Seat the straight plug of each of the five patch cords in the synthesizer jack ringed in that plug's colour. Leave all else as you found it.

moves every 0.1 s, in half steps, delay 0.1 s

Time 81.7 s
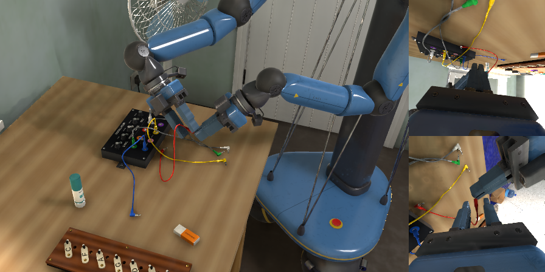C540 R495689474558569456566429475032e522638550 L499694477424562482520495402002e620676502

hold
R500498500
hold
hold
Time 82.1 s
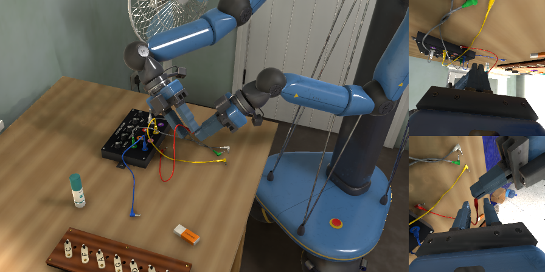C540 R495689474558569456566429475018e522638549 L499694477424562482520495402002e620676502

hold
hold
hold
hold
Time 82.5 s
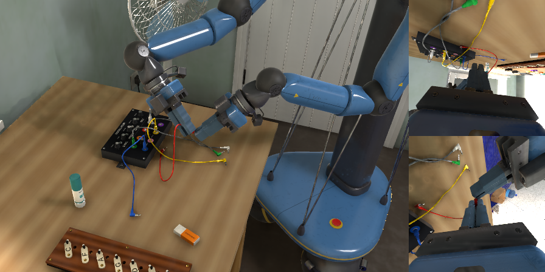C540 R494689474558569456566429475007e522638549 L499694477424562482520495402002e620676502

L500500500500502502500
hold
hold
hold
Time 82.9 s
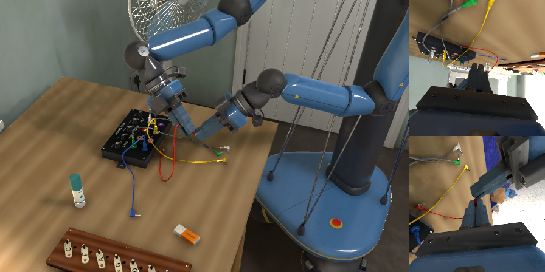C540 R494689474557569456566429475007e522638550 L499694477423562482519495402002e620676502

hold
hold
hold
L500500502500500500522
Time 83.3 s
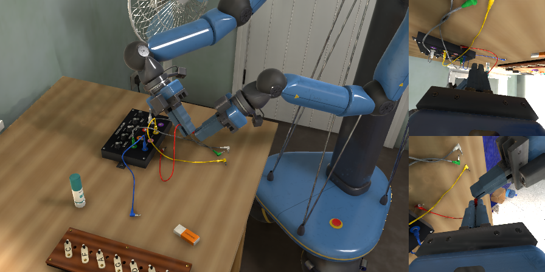C540 R494689474558569456566429475007e522638550 L499694477423562482519495402002e620676502

hold
hold
hold
L500498500
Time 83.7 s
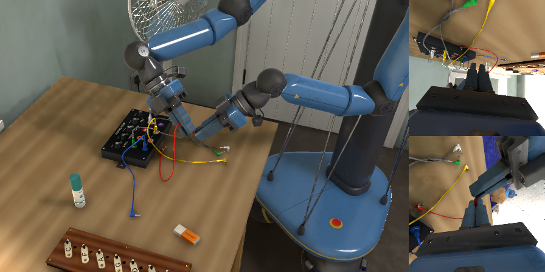C540 R495689474558569456566429475007e522638549 L499694477423562482519495402022e620676502

hold
hold
hold
R490498499 L516494504
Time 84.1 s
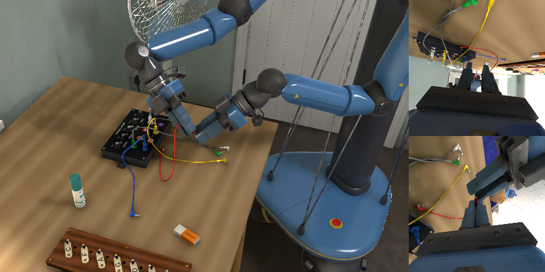C540 R495689474558569456566429475007e522638549 L499694477423562482519495402024e620676502

R480494498498500502500 L531486508
R471488504494500513500 L545472512
R466488516491500527500 L553460513500500500540
R465486524490498533500 L547458512500500500540
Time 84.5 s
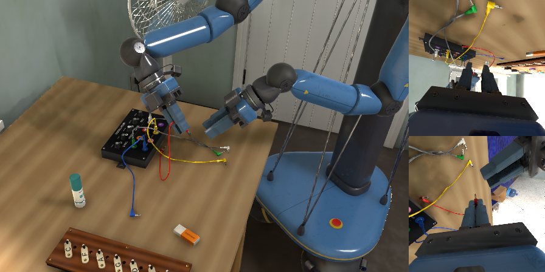C540 R488687475550573454573435477007e522639551 L508688479423562482519495402024e627678504

R465486526492498535500 L531462510500500500540
R464488528494498535500 L514478504500500500540
R464490530494498535500 L504494500500500500540
R462492531494498535500 L500500500500500500540
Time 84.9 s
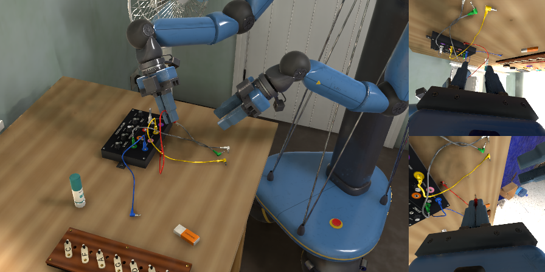C540 R481684482530581450588456482007e527649558 L512683480423562482519495402055e630678504

R462494533494496535500 L500500500500500500539
R462496533493496537500
R459500537493498537500
R454512543496498536500
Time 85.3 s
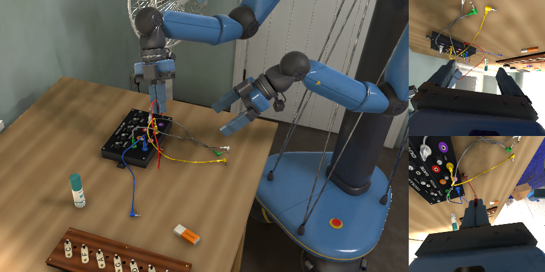C540 R472684489507584446597482485007e531656564 L512683480423562482519495402094e630678504

R452526544496498534500
R455548541497498524500
R464566534499498512500
R479564522
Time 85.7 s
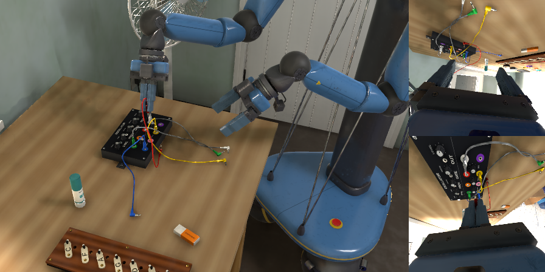C540 R462694498494583445599499488007e534660570 L512683480423562482519495402094e630678504

R493550509
R498526502
hold
R502500500
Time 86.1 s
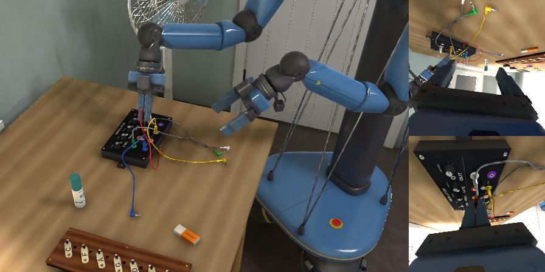C540 R461700499493583445599500487007e534661571 L512683480423562482519495402094e630678504

R502500500
hold
hold
hold
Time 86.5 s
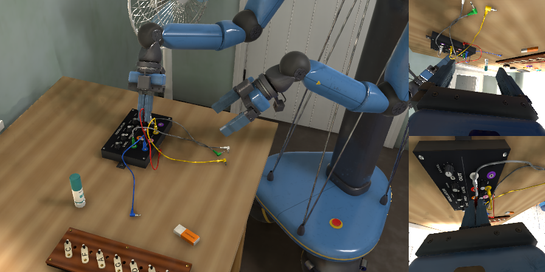C540 R461701499493583445599500487007e534661571 L512683480423562482519495402094e630678504

hold
hold
R500498500
hold
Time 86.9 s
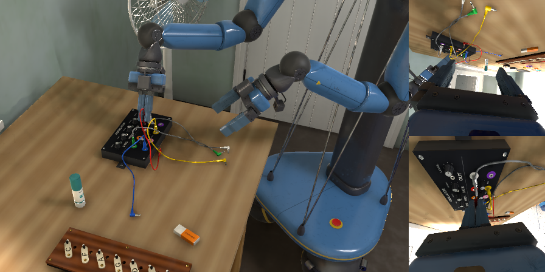C540 R461700499493583445599500487007e534661571 L512683480423562482519495402094e630678504

hold
hold
R500504500
R498510500502500500500
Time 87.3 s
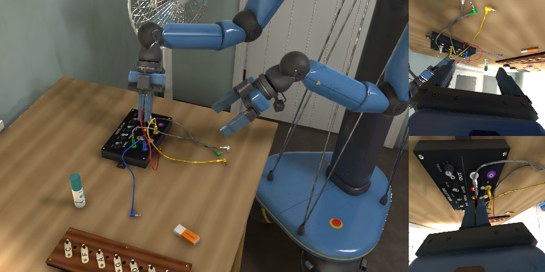C540 R461701499493583445599500487007e534661571 L512683480423562482519495402094e630678504

R498512500
R500510500
R502510500
R502508500
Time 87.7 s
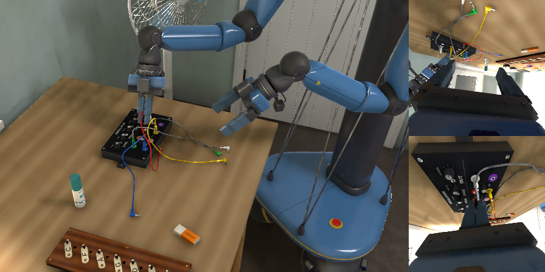C540 R461703499493584446599500488007e534661571 L512683480423562482519495402094e630678504

R500510500
R500512500
R500510500
hold
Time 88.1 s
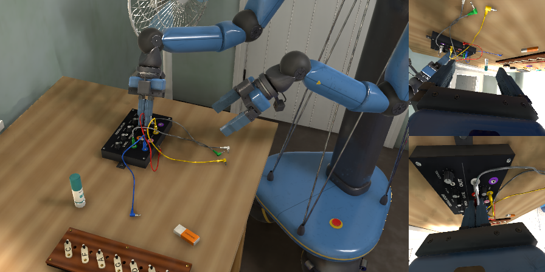C540 R461705499493584445599500487007e534661571 L512683480423562482519495402094e630678504

hold
hold
R502514500
R504522502502502498500
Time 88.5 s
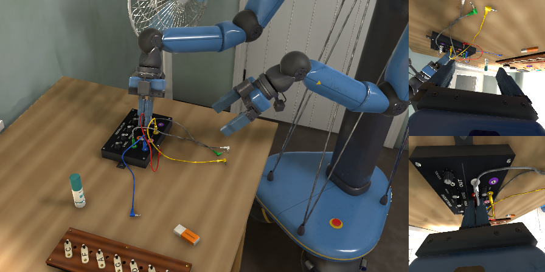C540 R461705499493583445599500487007e535661571 L512683480423562482519495402094e630678504

R503524504
R503528504
R503528504504500497500
hold
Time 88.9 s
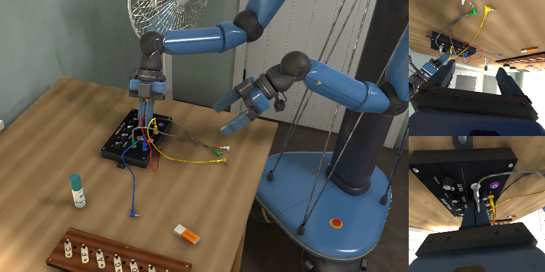C540 R461707500492583445599500487007e535661571 L513683480423561482519495402094e630678504

hold
hold
R502508500502500498500
R502498500500498500500
hold
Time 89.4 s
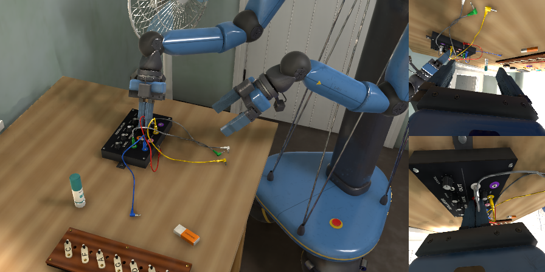C540 R461707500493583445599500487007e535661571 L512683480423562482519495402094e630678504

R500496500
hold
hold
R500496500500500500510
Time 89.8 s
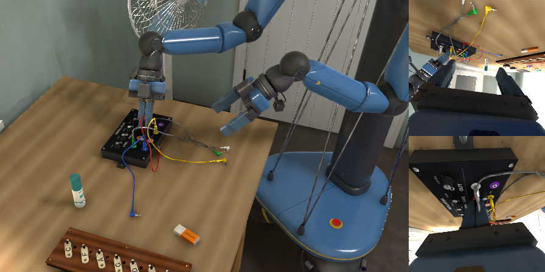C540 R461707499493584446599500487007e535661571 L512683480423562482519495402094e630678504

R500496500500500500506
hold
hold
hold
hold
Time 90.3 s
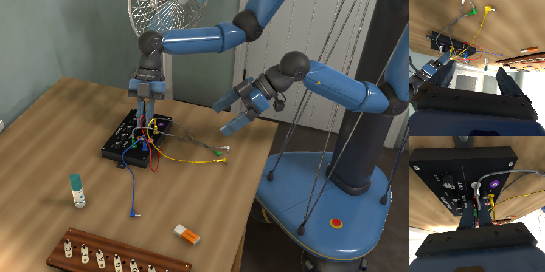C540 R461706499493584445599500487013e535661571 L512683480423562482519495402094e630678504

R502502500
hold
hold
hold
R501480510
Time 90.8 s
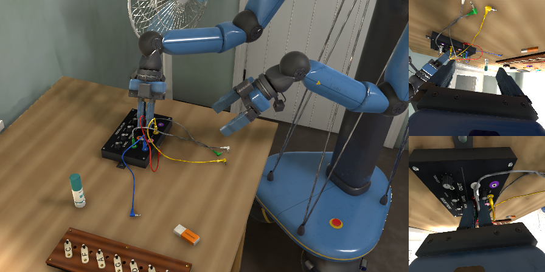C540 R461707499493584446599500487013e535661571 L512683480423562482519495402094e630678504

R501458520
R502438531
R506426533500500500540
R508426529500500500540
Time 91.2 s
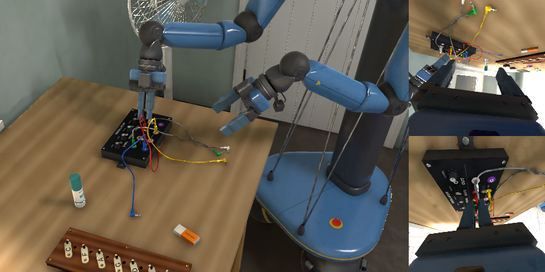C540 R462696504493583445599500487013e536662573 L512683480423562482519495402094e630678504

R511432524500500498540
R515440522500500498540
R520448521500500500540
R522460519500500500540
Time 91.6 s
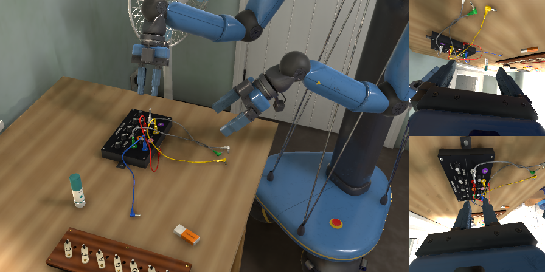C540 R465682510493584446599500487042e536663575 L512683480423562482519495402094e630678504

R518470516500500500540
R509484509500500498540
R502496502500500498540
R500502500500498500532
